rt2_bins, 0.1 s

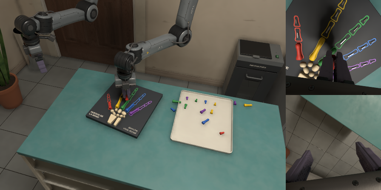R 583 -276 187, 0 0 -100, 52 85 0, 94. L 451 127 72, -1 0 -100, -60 80 1, 9. Base. Camera 1099 608 892, -60 -36 -72, -51 86 0

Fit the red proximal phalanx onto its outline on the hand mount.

0 128 128 128 128 128 128 0 133 110 128 128 128 133 255 128 128 128
